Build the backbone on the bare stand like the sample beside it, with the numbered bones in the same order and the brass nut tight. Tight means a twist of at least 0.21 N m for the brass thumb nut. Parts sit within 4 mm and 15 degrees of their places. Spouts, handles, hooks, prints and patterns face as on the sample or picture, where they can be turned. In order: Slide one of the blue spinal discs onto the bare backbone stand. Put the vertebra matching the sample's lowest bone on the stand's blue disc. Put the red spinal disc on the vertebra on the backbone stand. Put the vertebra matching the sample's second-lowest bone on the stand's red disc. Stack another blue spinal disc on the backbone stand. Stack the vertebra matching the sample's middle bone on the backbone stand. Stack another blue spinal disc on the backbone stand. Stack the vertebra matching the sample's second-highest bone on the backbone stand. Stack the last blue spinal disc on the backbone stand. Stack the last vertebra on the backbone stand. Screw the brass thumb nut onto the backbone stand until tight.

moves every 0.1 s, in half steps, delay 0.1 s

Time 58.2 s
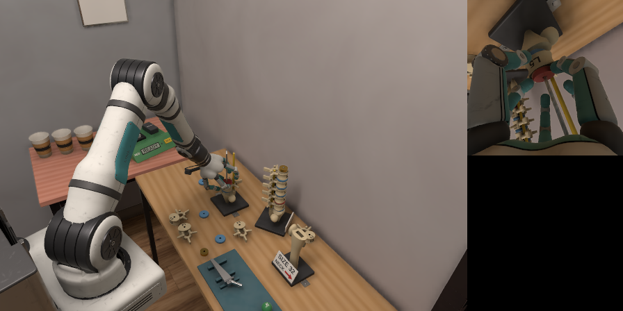C534 R488703513550582528571443542071t500455647i525493647m524533647r474536646l473492647e441571435

Ri503498499
Ri504498500l495498500
Ri505498501l495498501
Rt500499500i505498501m501501500r499501501l495498501
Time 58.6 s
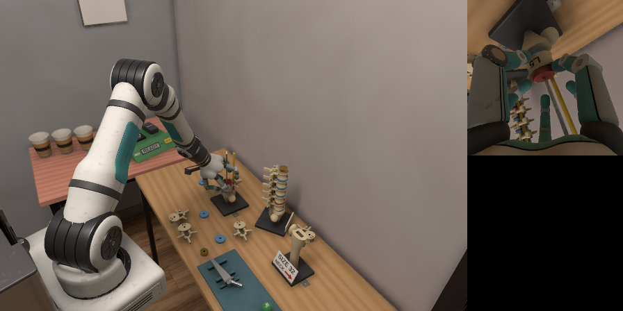C534 R488704513550582528571443542074t500455647i529491646m527536647r474537646l469490646e441571435

R500498497i505498501m501502500l495498501
Rt500499500i504499500r499501500l496499500
Rt500499500i504499500l496499500
Ri504499500l497499500
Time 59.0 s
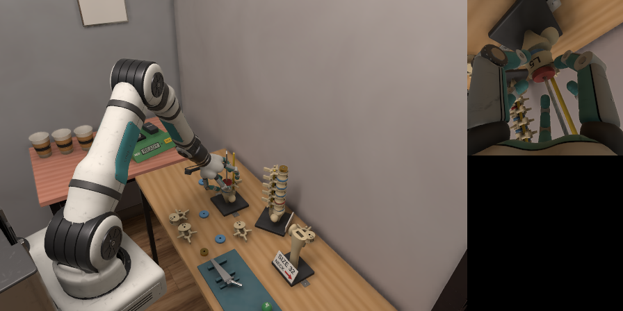C534 R488704513550582528571443542077t500454647i534489647m528537647r473538647l464488647e441571435

R496498495i505498500
R486494488
R470490478i502499500
R451482468496494498500
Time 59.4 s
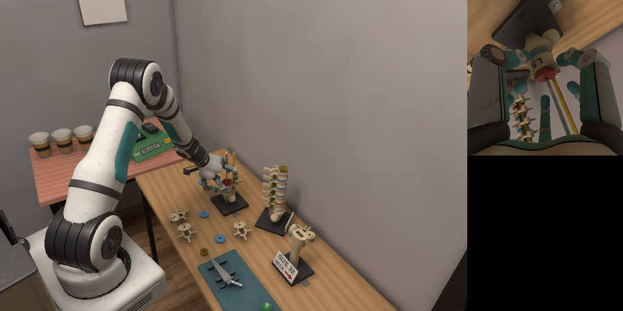C534 R486703512550582528571443542077t500453647i538487647m528538647r473538646l462488647e440571435

R441478458488486494500
R446488456474470490500
R459504459462456487500
R467514462456448487500
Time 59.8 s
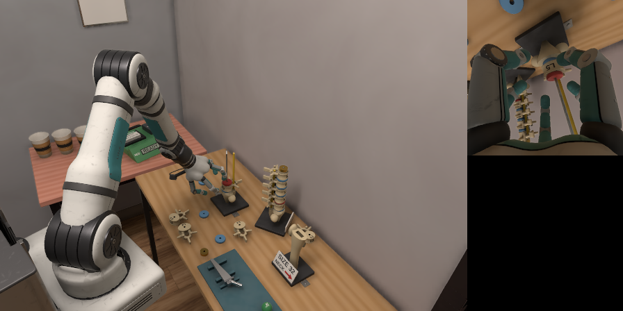C534 R475701504550583525559446560078t500453647i539487647m528538647r473538646l462488647e434565431

R468516464454446488500
R469516461454446494500
R469516461455448498500
R470516463456448502500
